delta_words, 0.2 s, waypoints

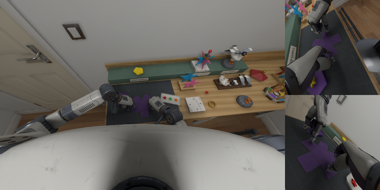R 48 642 260, -26 91 33, -56 -42 72, 4, tips 15 22 124, 20 42 64, 5 40 64, -10 37 59, -21 38 54. L -112 641 218, -17 97 -20, -94 -22 -27, 0, tips 26 -73 104, 15 -106 124, 5 -40 64, -10 -38 59, -21 -38 54. Base. Head 0 62. Camera 671, 0 89 46, 100 0 0

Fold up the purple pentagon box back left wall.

R up 9 tipaway 0 open 1t500499500i500500501m500500500r500499501l501500500 L up 10 tipaway 0t500500500i500500501m500500500r500500500l500501500 B500500500
